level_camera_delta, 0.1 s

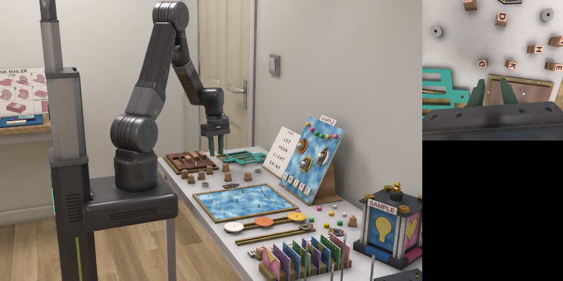R 19 578 1792, 5 99 -10, -84 -1 -54, 30. Base. Camera 653, 0 28 96, 100 1 0

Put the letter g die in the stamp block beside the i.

R530509485509493505500
